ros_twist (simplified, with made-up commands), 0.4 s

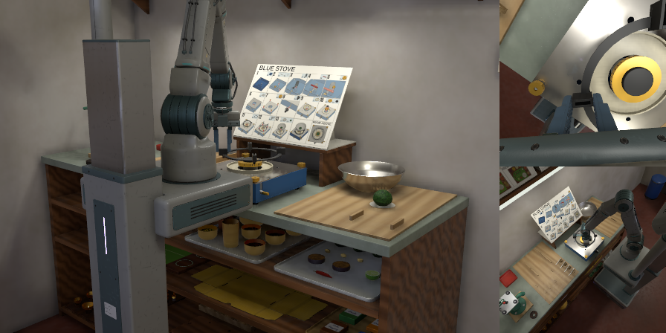R 382 185 147, 0 0 -100, 71 -71 0, 28. Base. Camera -896 -1044 508, 73 64 -23, 66 -75 0

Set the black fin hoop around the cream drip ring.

twist: {linear: {x: 0.001, y: 0.016, z: -0.014}, angular: {x: 0.02, y: 0.00, z: 0.00}}
gripper: {position: 0.000}
cmd_vel: {linear: {x: 0.000, y: 0.000}, angular: {z: 0.000}}
